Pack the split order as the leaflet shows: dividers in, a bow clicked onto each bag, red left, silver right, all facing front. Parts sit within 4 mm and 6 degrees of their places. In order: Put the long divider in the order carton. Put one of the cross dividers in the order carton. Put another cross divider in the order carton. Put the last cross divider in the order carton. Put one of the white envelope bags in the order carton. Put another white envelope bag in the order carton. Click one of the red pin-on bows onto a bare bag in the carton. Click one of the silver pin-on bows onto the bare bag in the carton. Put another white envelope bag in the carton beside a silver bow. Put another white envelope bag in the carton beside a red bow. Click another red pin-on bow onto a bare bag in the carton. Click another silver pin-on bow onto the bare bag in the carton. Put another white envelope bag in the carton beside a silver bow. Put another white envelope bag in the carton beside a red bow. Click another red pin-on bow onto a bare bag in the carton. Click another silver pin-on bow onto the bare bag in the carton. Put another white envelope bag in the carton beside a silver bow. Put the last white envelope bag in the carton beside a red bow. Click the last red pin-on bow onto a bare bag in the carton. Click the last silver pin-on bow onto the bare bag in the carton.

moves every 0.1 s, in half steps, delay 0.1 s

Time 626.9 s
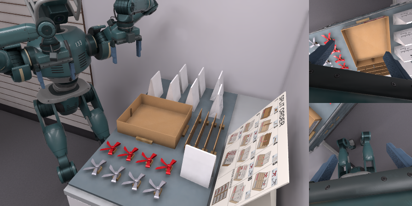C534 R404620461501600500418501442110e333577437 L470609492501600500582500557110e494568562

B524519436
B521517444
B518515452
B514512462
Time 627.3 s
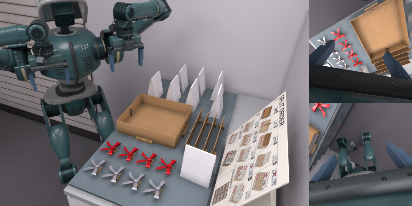C534 R401620455501600500410501456110e328577441 L470609475501600500590500544110e504568543

B510509473
B506505484
hold
hold
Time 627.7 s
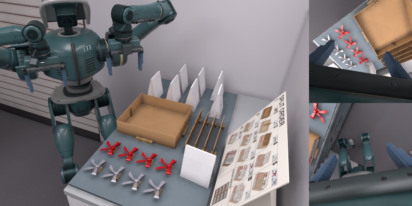C534 R399620453501600500407501462110e325577445 L470609468501600500593500537110e510568531

hold
hold
hold
hold
L507498501500496500500
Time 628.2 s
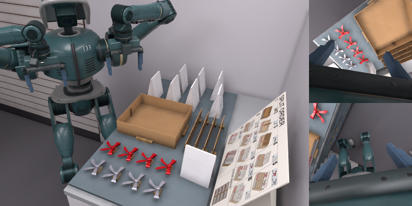C534 R399620453501600500407501462110e325577445 L470609468501600500593500537110e510568531

L514498502500488500460
L533510502500472500460
L551526502501454498460
L572548502501436498460e523520528
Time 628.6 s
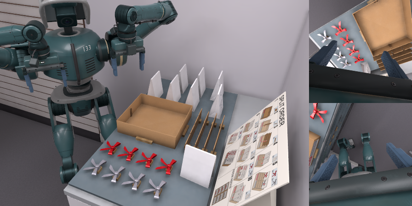C534 R399620453501600500407501462110e325577445 L475611468501600500586500550096e511568532

L584564501500424500460e528526532
L590572503498420499460e529530533
L591574502498418499460e534544524
L591574502500418500460e536554520
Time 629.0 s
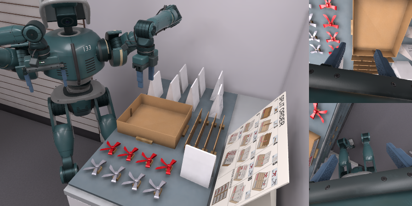C534 R399620453501600500407501462110e325577445 L493624468501600500547499588060e517574538

L591576502500418500465e537562516
L591574502500418500500e532562515
L591574502500416500500e528558513
L592576500500416497500e523558510
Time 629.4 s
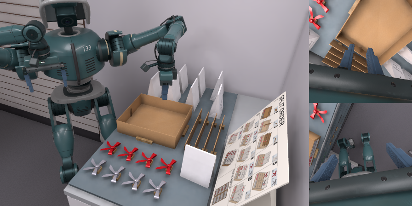C534 R399620453501600500407501462110e325577445 L512640468500600500489500599024e524586542

L592576500500416497500e518550507
L591576502500418500500
L588574502498420499500e511540499
L580572502500426497500e510538495
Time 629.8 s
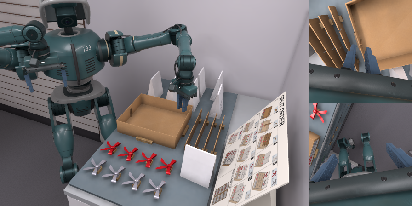C534 R399620453501600500407501462110e325577445 L533658468500600500428500570020e529599543

L568566500501438498500
L548554499500456500500
L528542498498474499500
L511524499498488499500
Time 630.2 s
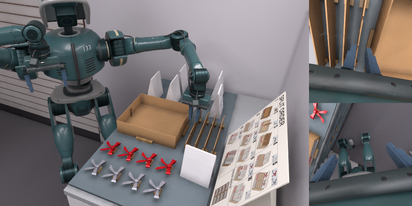C534 R399620453501600500407501462110e325577445 L544669468500600501410499543020e529603541

L503508500
hold
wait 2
L500508503
L502516507
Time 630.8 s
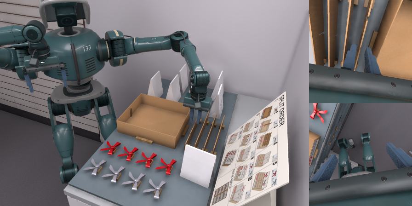C534 R399620453501600500407501462110e325577445 L545671468500600500408500540020e529604541

L502522510
L502524510498498499500
L502524507
L502522501
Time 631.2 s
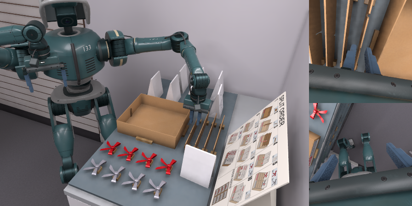C534 R399620453501600500407501462110e325577445 L545675470500600500408500539020e530606543

L500524500
L500524500e502516501
L500516500
hold
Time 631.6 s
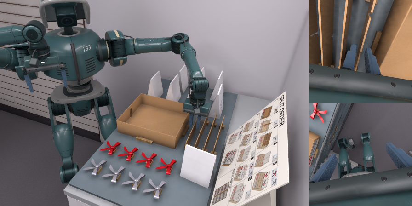C534 R399620453501600500407501462110e325577445 L545680470501600499408501539020e530608542

hold
L500498500500500500480
hold
hold
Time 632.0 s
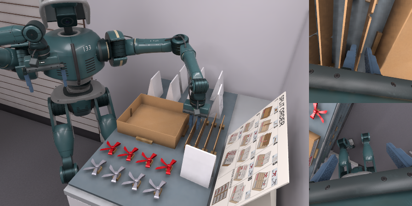C534 R399620453501600500407501462110e325577445 L545680470501600499408501539017e530608542

hold
hold
hold
L500494500
L500484500
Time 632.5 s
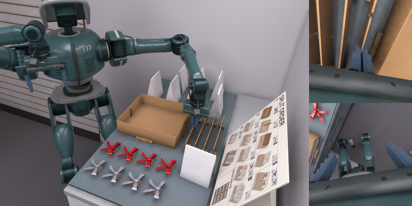C534 R399620453501600500407501462110e325577445 L545680470501600500408501539002e530608542

L500468500
L500452500499502502500
L497434500
L493420502502506501500
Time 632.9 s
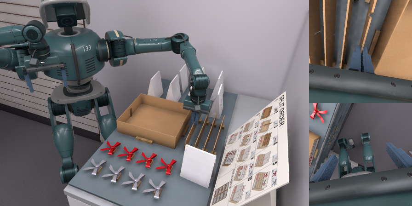C534 R399620453501600500407501462110e325577445 L545674470500600499408501539002e530607544

L484422507502516501500
L471432512500528500500
L457452519500544500500
L444470523500558500500
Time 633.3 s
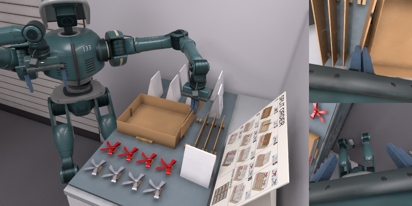C534 R399620453501600500407501462110e325577445 L542658472500600499413500550002e530604547

L437482525500564500500e499496528
L435486526500566500500
L434488528502568501500
L434488528502568501500
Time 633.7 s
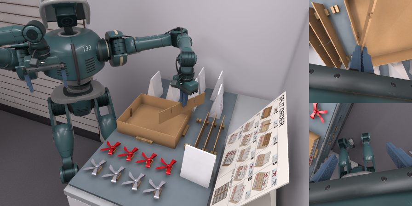C534 R399620453501600500407501462110e325577445 L529653477501600499443501582002e530603553

L434486528502568501500
L434486528500568500500
L434488528500568500500
L435492526502566501500
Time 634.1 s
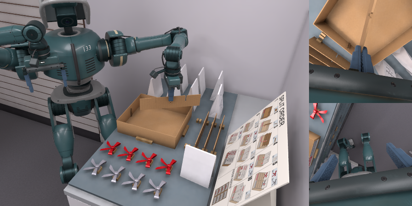C534 R399620453501600500407501462110e325577445 L515650483501600499490501600002e530604557

L444502523502558501500
L456514518500546500500e499498504
L471532512500530500500
L484544507500516500500
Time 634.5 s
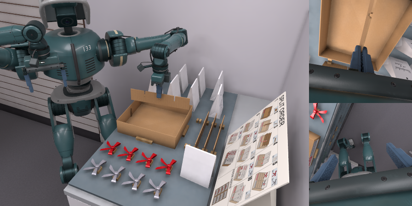C534 R399620453501600500407501462110e325577445 L504651488501600499532500595002e530605559

L493548502502506501500
L497540500
L500522500
hold
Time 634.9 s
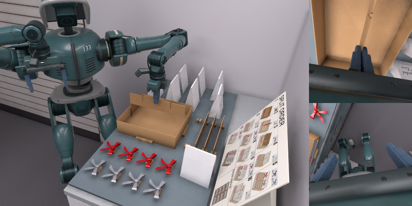C534 R399620453501600500407501462110e325577445 L501660489500600500539500592002e530607559

L500500500
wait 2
L500504500
L500508500498500499500
L500512500
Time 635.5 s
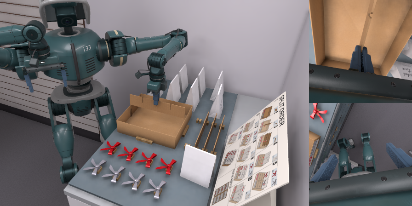C534 R399620453501600500407501462110e325577445 L501661489500600500539500592002e530607559

L500512500
L500512500
L500512500
L500512500
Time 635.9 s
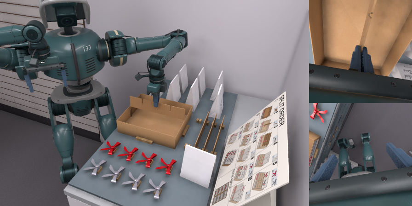C534 R399620453501600500407501462110e325577445 L501663489501600499539500592002e530608559

L500512500
L500512500
L500508500
L500504500
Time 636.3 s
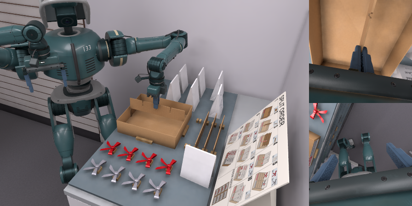C534 R399620453501600500407501462110e325577445 L501666489501600499539500592002e530609559

hold
hold
hold
L500504500
L500510500
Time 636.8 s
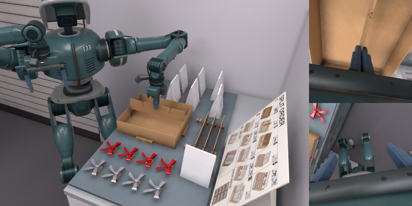C534 R399620453501600500407501462110e325577445 L501667489501600499539500592002e530609559

L500518500
L502524501
L502528501
L500530500
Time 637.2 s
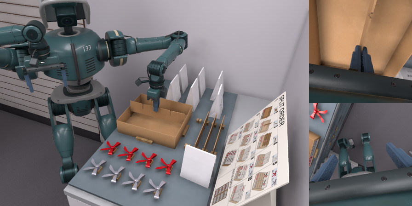C534 R399620453501600500407501462110e325577445 L502672489501600499539500592002e530610559

L500532500
L500530500
L500526500
L500522500500500503518
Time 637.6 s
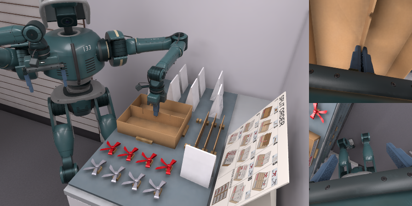C534 R399620453501600500407501462110e325577445 L502677489501600499539500592002e531611558

L500512500
L500504500500500500500
hold
hold
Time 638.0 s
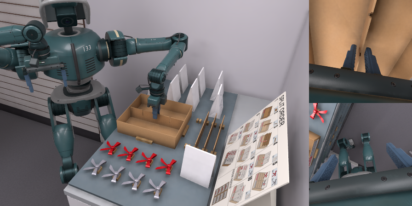C534 R399620453501600500407501462110e325577445 L502680489500600499539501592020e531612558

hold
L500490500
L501478498
L505464497500496500500e499488504
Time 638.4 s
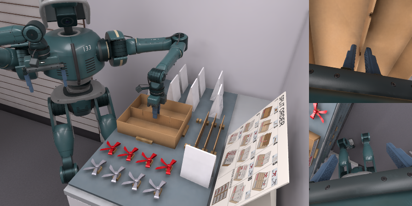C534 R399620453501600500407501462110e325577445 L502678489500600499539501592020e531612558

L514454493500488500500e497484500
L531452482500472500500
L552460471500454500500
L573478458500432500500
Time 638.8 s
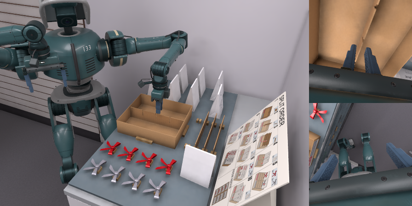C534 R399620453501600500407501462110e325577445 L506669486500600499526501597020e530609558

L591492449500418500500
L599498446500412500500e500484457
L601500444501408498500
L602500443501408498500
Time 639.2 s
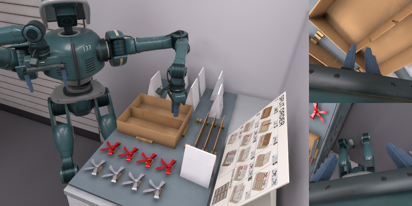C534 R399620453501600500407501462110e325577445 L525667475500600500467500594020e530607552

L601502444500410500500
L591506449498418499500
L579512457500428497500
L557518467500448497500
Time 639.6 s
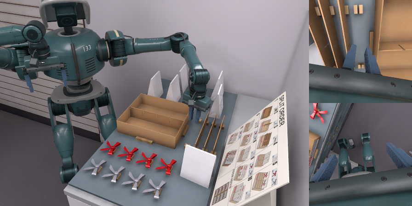C534 R399620453501600500407501462110e325577445 L545667464499600500418499557020e529605539

L537520479498468499500
L516514490498486499500
hold
hold
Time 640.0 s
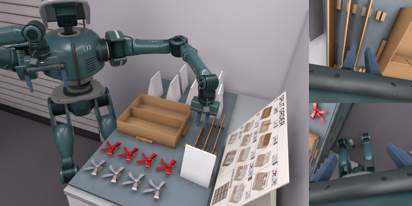C534 R399620453501600500407501462110e325577445 L551670460500600500408500539020e528607532

hold
L503510500
L503518500
L502524501e498498496
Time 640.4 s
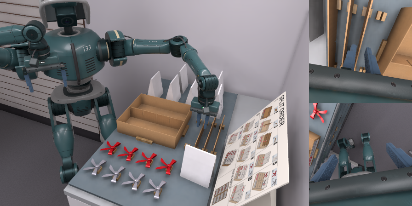C534 R399620453501600500407501462110e325577445 L551672460500600499408500539020e528607532

L499526502501498498500e500502494
L500524500
L500524500500500500500
L500524500
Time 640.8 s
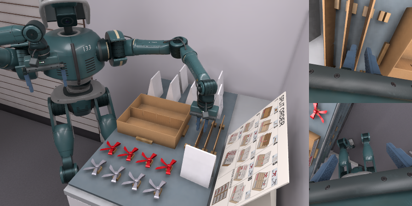C534 R399620453501600500407501462110e325577445 L552677460501600500408500538020e528608531

L500522500
L500514500
L500506500
hold
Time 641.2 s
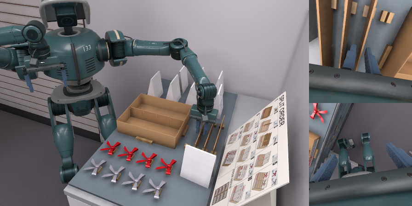C534 R399620453501600500407501462110e325577445 L551681460500600500408500539020e528609530

L500500500500500500480
hold
hold
hold
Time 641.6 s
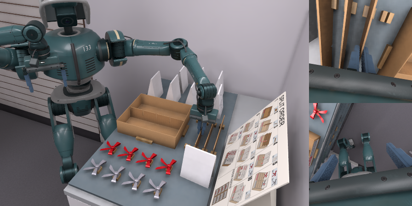C534 R399620453501600500407501462110e325577445 L552681460500600500408500539003e528610530

hold
hold
L500492500
L500482500
L500464500
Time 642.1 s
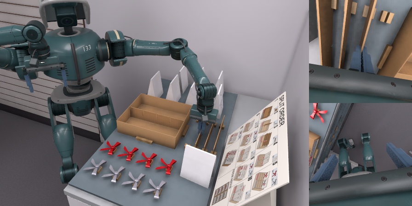C534 R399620453501600500407501462110e325577445 L551680460500600500408500539002e528609530

L499446502
L493426502
L485416505
L464424514500500500500
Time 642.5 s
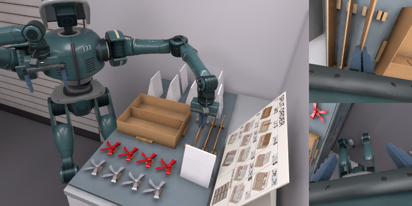C534 R399620453501600500407501462110e325577445 L551669460500600500408501539002e528606532

L441442526
L413466536e504482556
L394486544
L385498549
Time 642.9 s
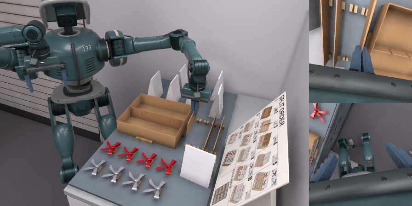C534 R399620453501600500407501462110e325577445 L539656465501600499408501539002e529601541

L382500549
L382500549
L382500549
L380500550
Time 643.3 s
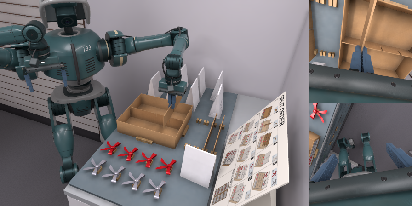C534 R399620453501600500407501462110e325577445 L515656476501600499408502539002e530602550

L383500547e497488500
L395508542502500501500e497482492
L412516535
L439524524
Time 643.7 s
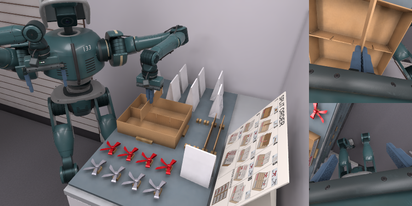C534 R399620453501600500407501462110e325577445 L492656486502600499408502539002e529600551

L466526515
L486518507
hold
L498500499
